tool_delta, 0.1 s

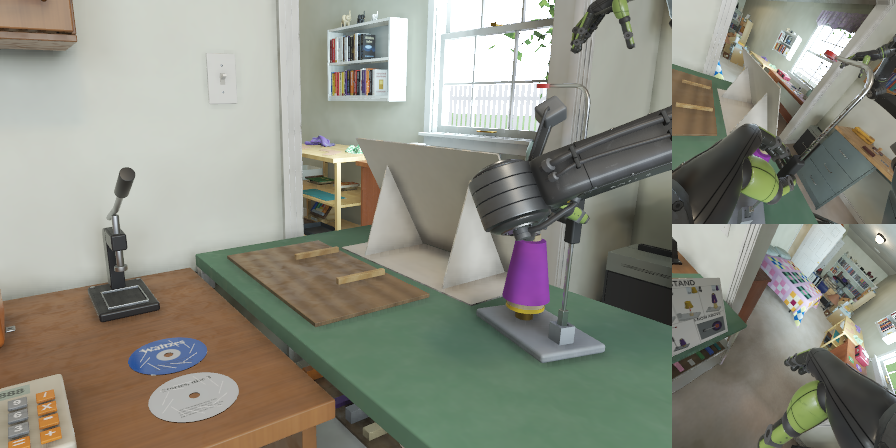R 607 -108 1226, 0 100 0, -72 0 69, 96, tips 15 -12 123, 21 106 124, 4 106 125, -13 107 122, -28 104 102. L 318 158 677, 88 36 31, 33 1 -94, 11, tips 15 -32 124, 24 -58 125, 7 -59 126, -10 -43 56, -22 -42 51. Base. Camera 361, 0 24 97, 100 1 0

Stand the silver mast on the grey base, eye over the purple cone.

R500500500 L495501502500500502489t502488496i499506498m499506498r500501501l500500500 B500500500
